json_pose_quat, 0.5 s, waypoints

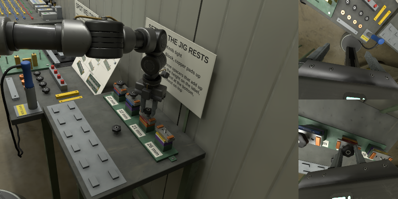R 572 -534 97, 0 0 -100, 20 -98 0, 34. L 352 159 350, 0 0 -100, 0 -100 0, 110. Base. Camera -126 -1008 683, 70 48 -53, 61 -79 10
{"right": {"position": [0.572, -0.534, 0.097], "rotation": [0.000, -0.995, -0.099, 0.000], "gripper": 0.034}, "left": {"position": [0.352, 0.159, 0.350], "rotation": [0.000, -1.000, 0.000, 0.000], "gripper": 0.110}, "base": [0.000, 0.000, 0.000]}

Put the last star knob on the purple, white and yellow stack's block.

{"right": {"position": [0.572, -0.534, 0.112], "rotation": [0.001, -0.996, -0.092, 0.000], "gripper": 0.045}, "left": {"position": [0.352, 0.160, 0.350]}}
